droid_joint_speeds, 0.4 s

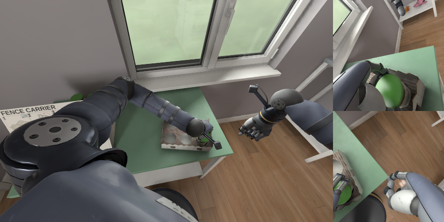R joints 78 27 -86 89 82 -88 92, 501 -61 937, -55 32 -77, 66 -39 -64, 0, tips 33 78 95, 29 109 121, 5 40 64, -10 37 59, -22 38 54. L joints 63 35 -100 111 21 -67 84, 479 69 819, 0 0 -100, -98 19 0, 65, tips 15 -8 124, 24 -88 125, 6 -88 125, -10 -44 56, -22 -42 51. Torso joints 731. Head 36 52. Camera 112 44 1436, 50 36 -78, 58 -81 0

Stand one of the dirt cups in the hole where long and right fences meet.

[0.00, 0.00, 0.00, 0.00, 0.00, 0.00, 0.00, 1.00, 0.000, 0.000, 0.000, 0.000, 0.000, 0.000, 0.000, 0.000, 0.000, 0.000, 0.000, 0.000, 0.000, 0.000, 0.000, 0.00, 0.00, 0.00, -0.01, 0.00, 0.01, 0.00, 0.31, 0.001, 0.040, 0.002, 0.001, -0.017, 0.000, 0.001, -0.029, 0.003, 0.000, 0.000, 0.000, 0.000, 0.000, 0.000, 0.000, 0.00, 0.00]
